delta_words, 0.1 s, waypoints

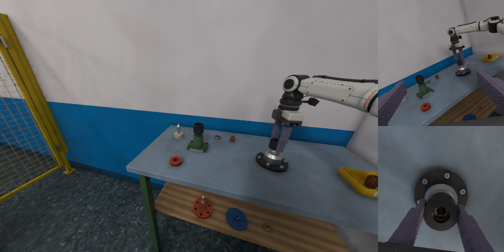R 387 301 477, 0 100 0, -18 0 -98, 54. L -241 89 94, 76 7 65, 64 14 -76, 128. Camera 398, 0 40 92, 100 0 0

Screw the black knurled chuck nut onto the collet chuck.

R right 1 near 1 cw 38 close 10 L right 0
